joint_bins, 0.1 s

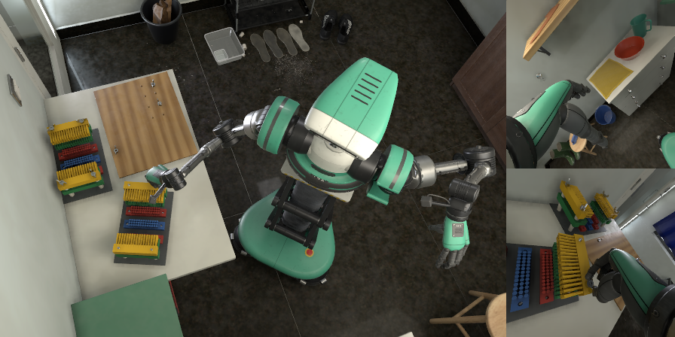R joints -6 34 25 114 -2 -113 79, 315 -547 144, 2 1 -100, -21 -98 -1, 0, tips -6 35 120, 19 54 123, 6 44 72, -10 41 64, -22 39 58. L joints 93 129 -34 140 109 -98 44, 198 402 482, 1 0 -100, -87 -50 -1, 96, tips 15 12 123, 21 -106 124, 4 -106 125, -13 -107 122, -28 -104 102. Torso joints 334. Base. Camera 783 -35 1766, -40 -12 -91, -43 90 7

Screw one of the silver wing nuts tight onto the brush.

113 130 137 138 141 147 107 17 125 127 128 128 128 128 128 128 128 128 128 128 128 128 128 128 128 128 128 128 128 128 255 128 128 128 128 128 128 128 128 128 128 128 128 128 128 128 128 128 128 128
